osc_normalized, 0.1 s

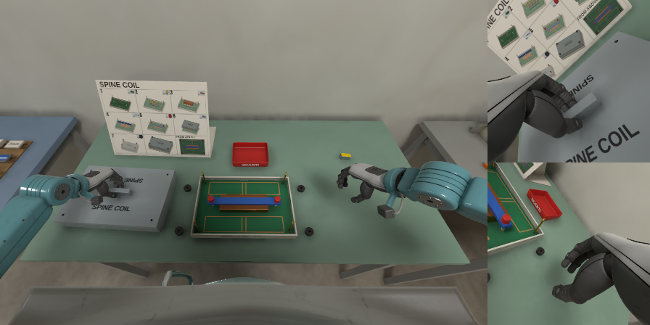R 372 -305 163, 0 -1 -100, 94 33 -1, 34, tips 15 22 125, 24 71 125, 7 71 125. L 425 439 70, 0 1 -100, -100 1 0, 15, tips 14 -31 124, 25 -60 126, 7 -61 125. Base. Head 0 53. Camera 101 0 668, 60 0 -80, 0 -100 0

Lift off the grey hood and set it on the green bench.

[0.000, 0.000, 0.000, 0.000, 0.000, 0.000, 0.27, 0.000, 0.000, 0.000, 0.000, 0.000, 0.000, 0.000, 0.000, 0.000, 0.000, 0.000, 0.000, 0.000, 0.000, 0.000, 0.63, -0.002, 0.011, 0.002, 0.000, 0.000, 0.000, 0.000, 0.000, 0.000, 0.000, 0.000, 0.000, 0.000, 0.000]
